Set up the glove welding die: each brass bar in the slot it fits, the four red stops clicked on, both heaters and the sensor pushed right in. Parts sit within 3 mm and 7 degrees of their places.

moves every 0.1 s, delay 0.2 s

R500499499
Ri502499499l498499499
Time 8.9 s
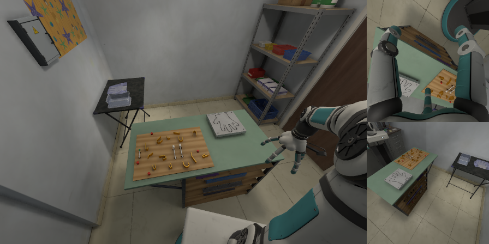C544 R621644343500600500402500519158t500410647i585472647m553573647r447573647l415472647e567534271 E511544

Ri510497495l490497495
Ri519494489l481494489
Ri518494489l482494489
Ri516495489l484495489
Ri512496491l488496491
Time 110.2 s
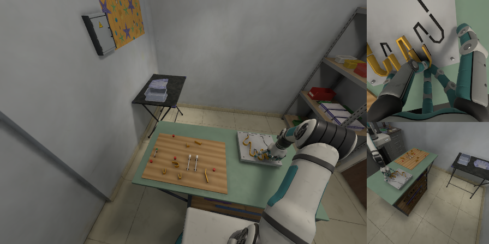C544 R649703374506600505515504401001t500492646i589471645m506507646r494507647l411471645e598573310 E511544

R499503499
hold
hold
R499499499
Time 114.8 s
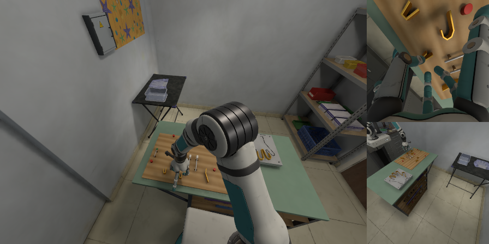C544 R495700347500600500600500502030t500477647i611464631m514518646r486519646l387464629e523551300 E511544

R501499499500500500500
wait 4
R502499499
hold
hold
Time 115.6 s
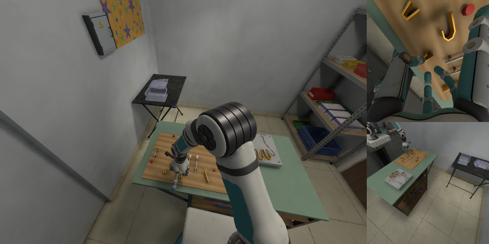C544 R495701347500600500600500502030t500477647i611464631m514518646r486519646l387464629e523552301 E511544

hold
R501500499
R500503498500501500500
R500509498
R500515498500501500500
R501519498
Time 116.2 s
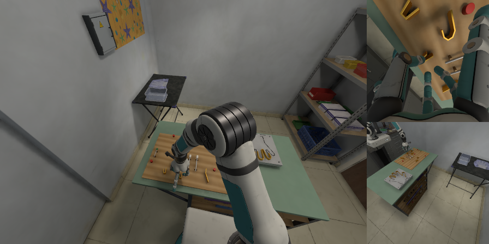C544 R495702347500600500600500501030t500477647i611464631m514518646r486519646l387464629e523552301 E511544

R501519498
R501513499
R501507499t500502500i502499498m499499500r501499500
R501503499t500505500m497496500r503496500
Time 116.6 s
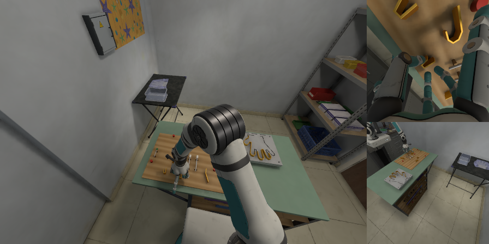C544 R495710347500600500600500500030t500477647i611464631m514518646r486519646l387464629e520557305 E511544

hold
R500500499t500505500m497496500r503496500
Rt500505500m497496500r503496500
R501499499t500503500m497496500r503496500
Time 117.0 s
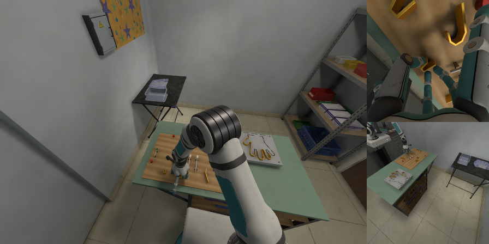C544 R495712347500600500600500500023t500481647i612464630m512516647r488516647l387464629e519558307 E511544

Rt500500499m499500500r503496500
Rt500509495i499500500m496494496r504494496l502500502
Rt500517490i497501502m492489492r507490492l506502505
R500498499t500523486i494502505m490484488r510486488
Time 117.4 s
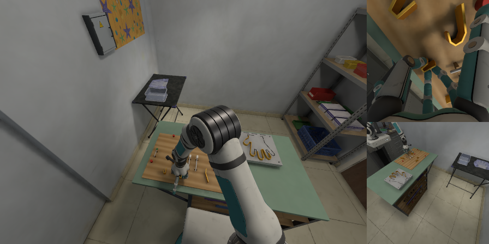C544 R495712347500600500600500500018t500482648i612464630m510514648r490513648l387464629e519559307 E511544

R500494499i494502505m491484489l506502505
R501488499i496501503m493484490r507485490l506502505
R502478499i498501502l506502505
R504469500500498500500i499500501r506486491l506502504
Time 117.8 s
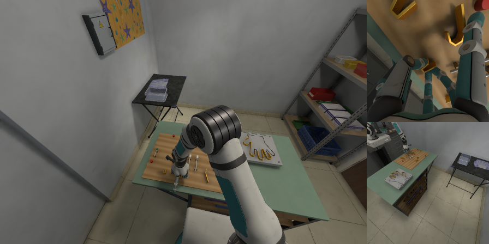C544 R495711347500600500600500500013t500485646i603466637m507513645r493512645l393465634e519558306 E511544

R513469503500493500500m494484490l506502504
R523474507500487500500i499500500r506485491l507502504
R537485512500480500500m494483490l507502504
R549494514500473500500l507502504
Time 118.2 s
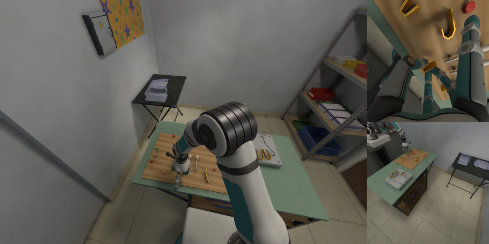C544 R498700348500600500600500505013t500485646i600467640m507513645r493512645l400468639e524551301 E511544

R555499516500470500500
R556499518500468500500m495483490r505485491l504501502
R557499518500467499500
R557499518500467499500
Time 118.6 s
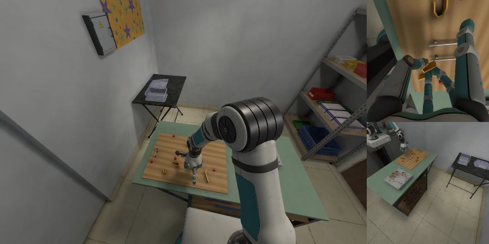C544 R517696354499600500591501542013t500485646i595469643m507513645r493512645l407470644e535548301 E511544

R557499517501468499500m496483490l502501501
R557499517501468499500
R557499518500467499500
R558499518500467499500m496482490r504484491
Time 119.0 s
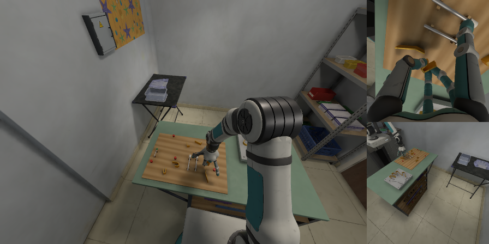C544 R542696362499600500560501580013t500485646i595469643m507513645r493512645l410470645e547549305 E511544

R558499517500468500500
R557499518500468500500
R557500518501467499500
R557499517501467499500
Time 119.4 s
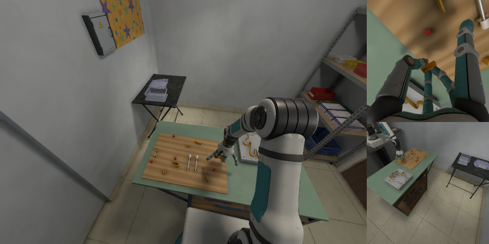C544 R567696371499600499514501599013t500485646i595469643m508512645r493512645l411471645e560553309 E511544

R557499517500468499500m497482491r503484492
R557499518500468499500
R556499517501468499500
R554499516501469499500
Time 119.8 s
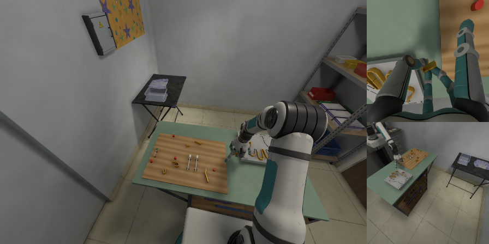C544 R593696379499600499464500593013t500485646i595469643m508512645r493512645l411471645e572559313 E511544

R550499515500471499500m498482490r502484491
R546499514500474500500
R538499512501478500500
R530499509501482499500
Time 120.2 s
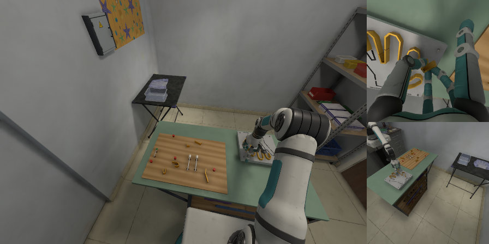C544 R616696387500600499426500567013t500484646i595469643m508512646r492512645l411471645e583568316 E511544

R521498506500487499500
R514499504500492499500
R508499502501496500500m499482490r501485492
R503499500
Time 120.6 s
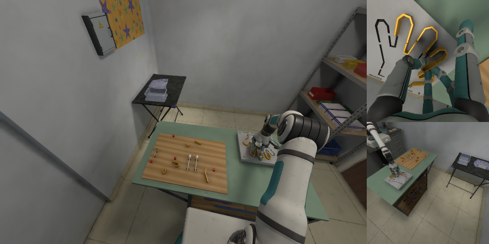C544 R630696391500600499410500543013t500484646i595469643m508512646r492511645l411471645e589576318 E511544

R501498500500500499500
R500499499500500499500
R499499499
Rt500522486m500482491r500485493
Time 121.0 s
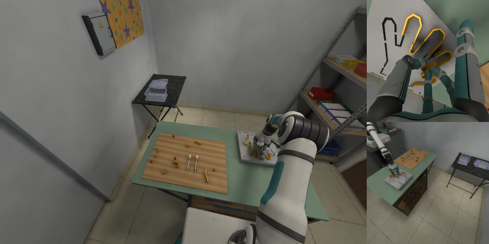C544 R633696392500600500408500540013t500484646i595469643m508512645r492511645l411471645e590577318 E511544

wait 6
R499499499m501482491r499485493
hold
hold
hold
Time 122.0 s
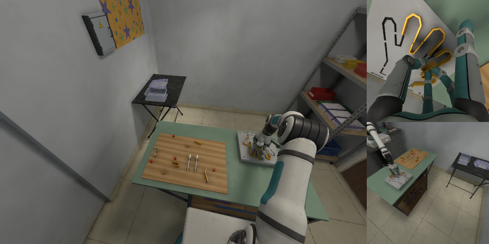C544 R632697392500600500408500540013t500484646i595469643m508512645r492511645l411471645e590577318 E511544

R499499500499499499500
R499501500498498496500
R498503500498498496500t500522485r498485493
R498504500
R500504499
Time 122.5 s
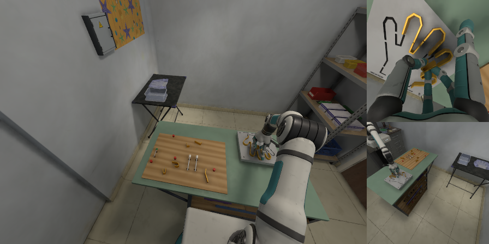C544 R632697392503600498408504539013t500484646i595469643m508512645r492511645l411471645e589578319 E511544

R501504499m502482492r497485494
R500505499
R500505499
R500504499
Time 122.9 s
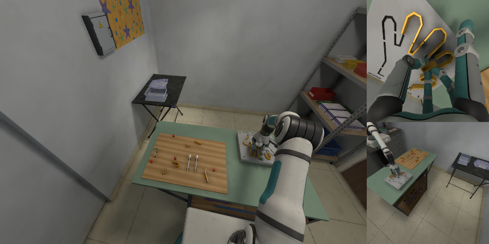C544 R632699393505600497408505538013t500484646i595469643m508512645r492511645l411471645e589579320 E511544

R500504499
R499504498
R499505498
R500505499
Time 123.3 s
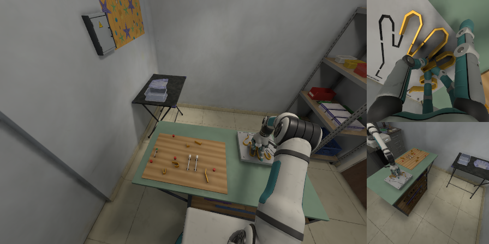C544 R632702393504600497408505538013t500484646i595469643m509512646r492511646l411471645e589581321 E511544

R500505500
R500504499
R500499499
Rm503481492r496485494
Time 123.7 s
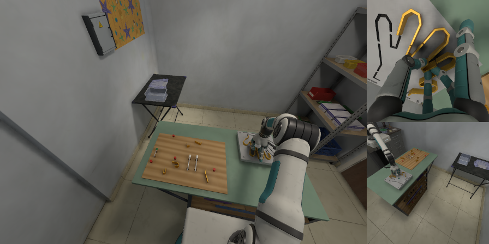C544 R632704393505600497408505538013t500484646i595469643m508512646r492511646l411471645e590582321 E511544

hold
hold
hold
hold
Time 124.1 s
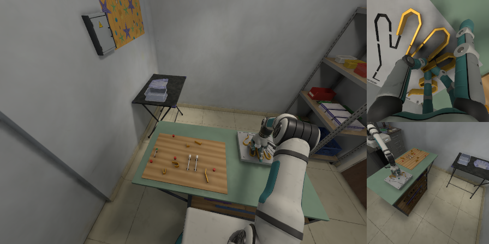C544 R632704393504600497408505538014t500484646i595469643m509512646r492511646l411471645e590582321 E511544

hold
R501499499500499501500
R502499498501499503500
hold
R501499500
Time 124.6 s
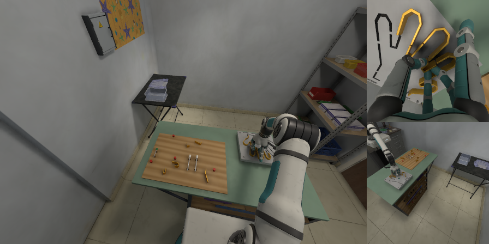C544 R632704393504600497407505537014t500484646i595469643m509512646r492511646l411471645e590582321 E511544

R500499501
R499499501
R498499500
R498499499
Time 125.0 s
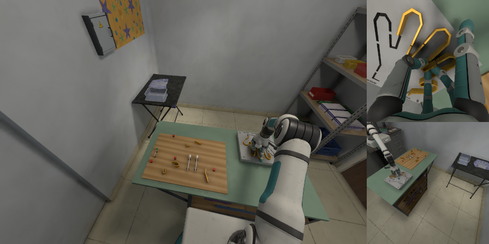C544 R633704393502600498407502537014t500484646i595469643m509512646r492511646l411471645e591583321 E511544

R499499498
R499500497
hold
R501499498
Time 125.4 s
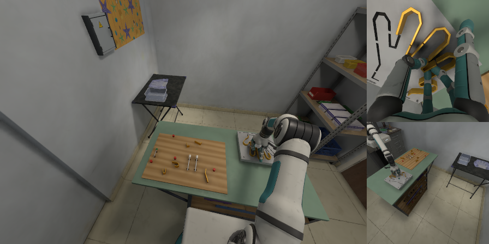C544 R632704393502600498407502537014t500484646i595469643m509511646r491511646l411471645e590582321 E511544

hold
R501500499
R500501500
R500501500
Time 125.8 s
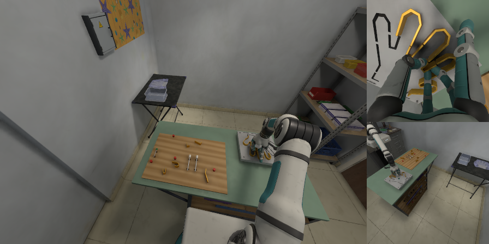C544 R632704392502600498407502537014t500484646i595469643m509511646r491511646l411471645e591582321 E511544

R500501499
R500501499
hold
hold
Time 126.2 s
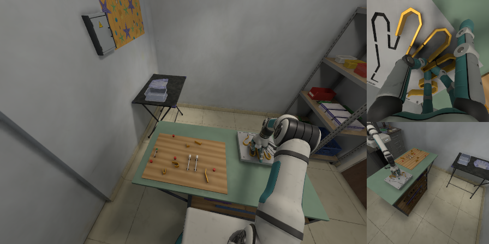C544 R632705393502600498407502537014t500484646i595469643m509511646r491511646l411471645e591583321 E511544

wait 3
Rt500513493i503499498m500490496r499492497
R500498499t500501500i501500500m500499500r500499500
Rt500499500m501500500r499500500
Rm501500500r499500500
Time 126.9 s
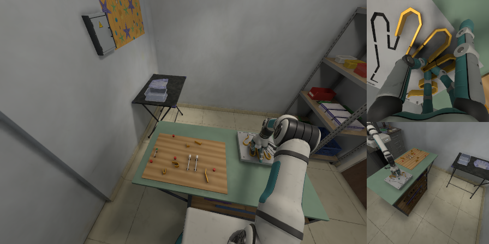C544 R632705393502600498407502537014t500483646i595469643m509512646r492511646l411471645e591583321 E511544

Rt500500499m501500500r499501500
Rt500500499i499500500m502501500r498501500
R500494499t500498499i503499498m503503499r497503499l496499498
R499488499i502499499m503503499
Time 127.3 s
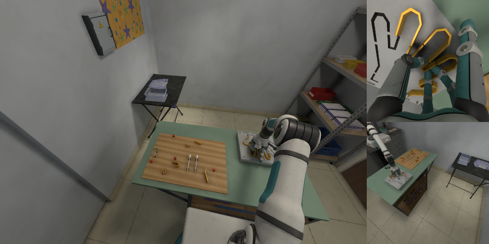C544 R632705393502600498407502537018t500481647i595469643m509513646r491513646l411471645e591583321 E511544

R497483499500499500500i501500500r498502500
R493482498500498500500i507498495m501501501l491497495
R482488496500494500500i511497492l487496492
R468495495500489500500t500500501i515495487m500501501r500501501l481494486
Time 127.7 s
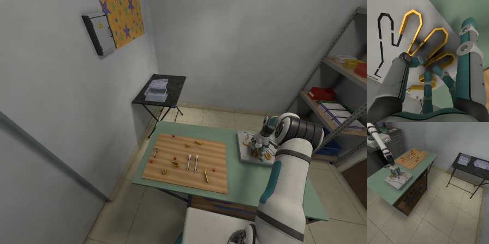C544 R631700393502600498407502536024t500479646i597468642m512516645r488515645l407470643e590580320 E511544

R452499493500484501500t500504501m498498500r502498501
R440499491500480501500i507498494m497496500
R435499490500479500500t500505500r503496500
R433499490500478500500t500502499m499499499r501499499
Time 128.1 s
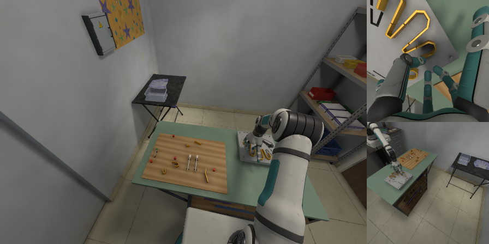C544 R615698390502600499401502517022t500481647i611464631m512516647r489516647l389464631e583572319 E511544

R433499490500478501500t500506498i498501502m497497498r503496498l502500501
R434499489500478501500t500501500i499500500m499499500r501499500l500499500
R434499489500478501500t500502499i499500500m499498499r502498499l500500501
R434499490500478501500t500505497i497501503m497495498r503495498l504501503
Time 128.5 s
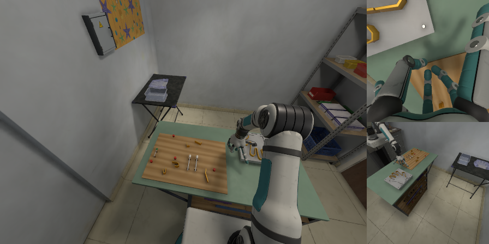C544 R585698386502600500401502483013t500486646i612464630m509512645r491512646l388464630e569563317 E511544

R434499490500478501500t500499501i501499499m500500501r500500501l499500500
R434499490500478501500t500501500i501500500m500500501r500499500l499500499
R435499490500478501500t500502499i498500501m498498499r502498499l501501502
R435499490499478502500t500498501i502499498m500501501r499501501l498500499
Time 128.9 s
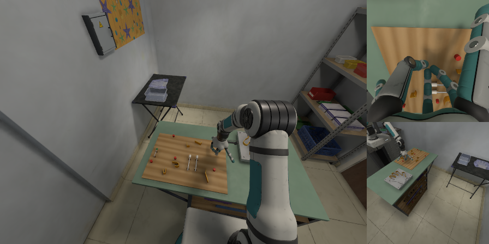C544 R555698382502600500413502451009t500488645i612464630m508510646r492510646l390464631e555558315 E511544

R434499490499478502500i502499498r499502501
R434499490500478501500m501502501l498499498
R435499490500478501500
R437499491500479501500
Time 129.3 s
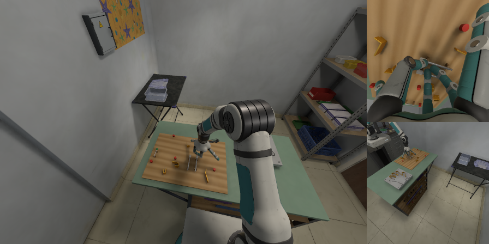C544 R526698378501600500435501424011t500486646i613463629m508511647r492511646l388464630e541557313 E511544

R442499491500480501500
R448499492500482501500
R457499493500485501500
R466499494500488501500
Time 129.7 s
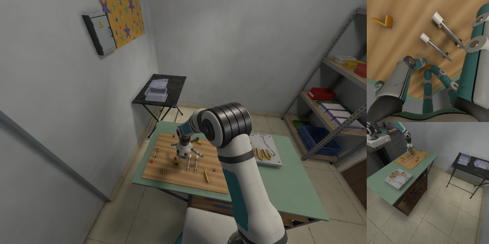C544 R499698374501600500462501407013t500486647i613463629m508512646r491512647l387463629e527559311 E511544

R476501496499492501500
R484503497500495501500
R492505498500497501500
R497505498
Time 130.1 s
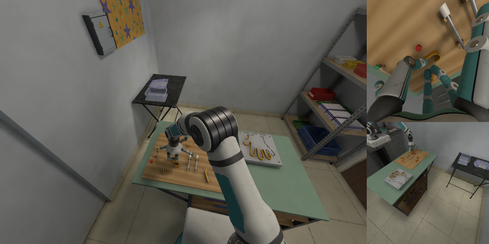C544 R485699372501600500478500403013t500486647i613463629m508512646r491512647l387463629e519562310 E511544

R500503499
hold
hold
hold
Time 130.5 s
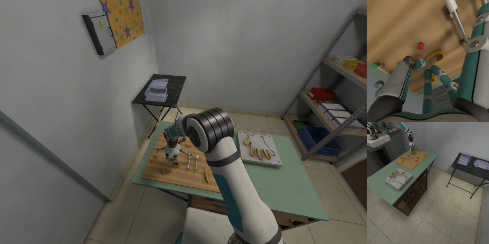C544 R483701372500600499480500402013t500486647i613463629m508512646r491512647l387463629e518564311 E511544

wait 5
R501500498
R501502498
R500509498
R500515498501501500500
R500519498
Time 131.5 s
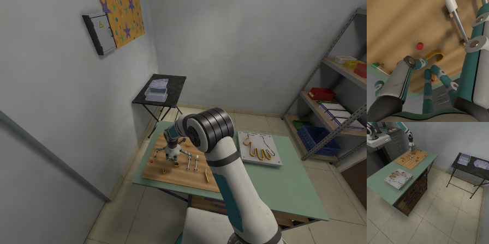C544 R483702372500600500479500402013t500486647i613463629m508512646r491512647l387463629e518564311 E511544

R500519499
R501514499
R501506499500500501500t500502500m499499500r501499500
R501502498t500505500m497496500r503496500
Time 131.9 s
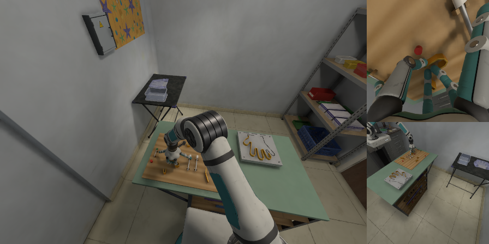C544 R483710371500600500479500402013t500486647i613463629m508512646r491512647l387463629e516569314 E511544

R501501499
Rt500505500m497496500r503496500
Rt500505500m496495500r504495500
Rt500502500m497497500r504495501
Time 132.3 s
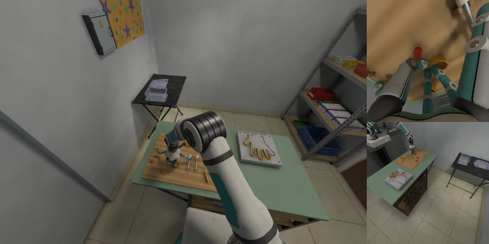C544 R483712371499600500479500402006t500490647i613463629m507509647r493509647l387463629e515570315 E511544

Rt500507495i499501501m495493495r506493495l502501502
Rt500515489i496502504m491488489r510487488l505501504
Rt500521484i493502506m487484485r513484483l506502505
R500498499t500520486i494502505r512485486l506502505
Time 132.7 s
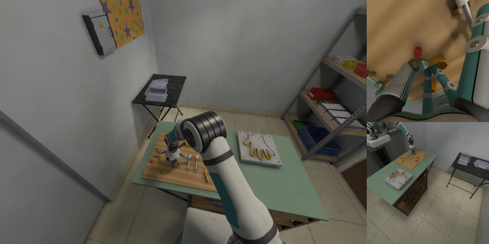C544 R483712371499600500479500402002t500491647i612463630m506507648r494507649l388464630e515570315 E511544

R500494499i494502505m488484487r512484487l506502505
R501489499i494502505l506502505
R502479499i494502505l506502504
R504471499i494502504l506502504
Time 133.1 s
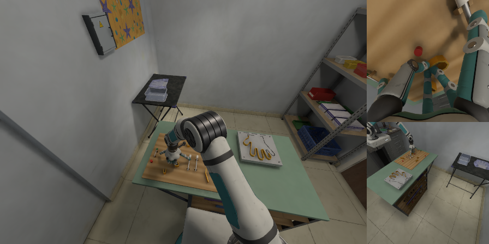C544 R483711371499600500479500402001t500493645i605466636m506507647r494507647l395466636e516570315 E511544

R511469500500502500500i497501502l506502504
R522473501500504500500l507502504
R538482504500506500500t500519487i497501502r512485487l507502504
R551492505500509500500
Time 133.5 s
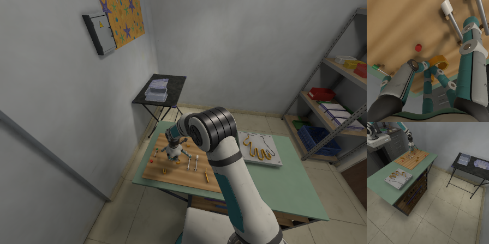C544 R486699372499600500477500403001t500493645i599468640m506507647r494507647l402468641e519563311 E511544

R560497506500510500500r512485488l504501502
R563499506500510499500
R564499506500511499500l503501501
R564499507500511499500
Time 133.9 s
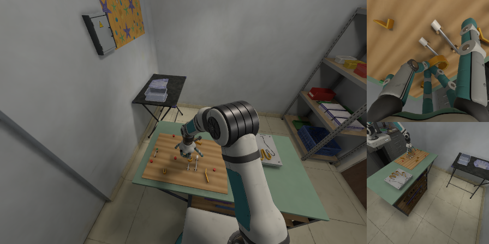C544 R509696375499600500464500407001t500493645i597469642m506507647r494507647l408470644e530557310 E511544

R565499506500511499500
R565499506500511500500
R564498507500511500500
R564498507500511499500
